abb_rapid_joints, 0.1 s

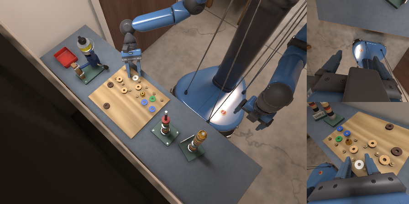R joints 34 2 82 49 -82 89, 484 -292 50, 48 57 -67, 76 -64 0, 42. L joints 5 -14 125 0 -111 -5, 338 240 125, 0 0 -100, 0 -100 0, 94. Torso joints 726. Base. Camera 759 162 892, -25 -30 -92, -70 72 -5
T_ROB_R: MoveAbsJ [34.3,1.7,82.5,48.5,-81.8,89.5], vmax, fine, tool0;
T_ROB_R: g_MoveTo 41.6;
T_ROB_L: MoveAbsJ [5.4,-13.8,124.9,0.0,-111.1,-5.4], vmax, fine, tool0;
T_ROB_L: g_MoveTo 94.0;
Set_torso [726.0];
Set_base [0.0,0.0,0.0];

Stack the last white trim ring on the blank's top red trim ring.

T_ROB_R: MoveAbsJ [34.2,2.1,79.6,48.8,-80.1,87.8], vmax, fine, tool0;
Set_base [0.1,0.2,0.0];
